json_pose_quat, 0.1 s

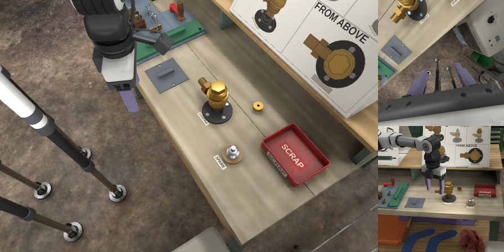R 309 -462 183, -4 -1 -100, -65 -76 3, 67. Camera 165 -810 623, 32 40 -86, 70 -71 -7
{"arm": {"position": [0.309, -0.462, 0.183], "rotation": [0.010, 0.937, -0.348, -0.016], "gripper": 0.067}}

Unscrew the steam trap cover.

{"arm": {"position": [0.361, -0.488, 0.183], "rotation": [0.008, 0.900, -0.436, -0.007], "gripper": 0.064}}
